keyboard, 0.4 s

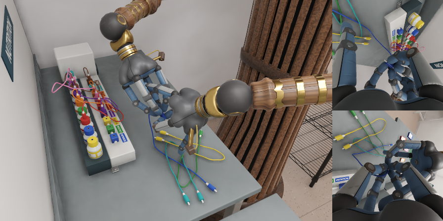R -21 493 617, 48 73 -48, -15 -47 -87, 6, tips 0 -13 179, 15 0 179, 0 13 180, -14 0 179. L -8 524 605, -59 65 49, -64 0 -77, 6, tips 0 13 161, 123 0 175, -2 -13 162, -120 0 176. Base. Camera 1562, 0 63 78, 100 -1 0

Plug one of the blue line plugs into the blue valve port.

R> x6 thumb 0 3 -2 index -7 0 -2 middle 0 -4 -3 ring 7 0 -3 L> x6
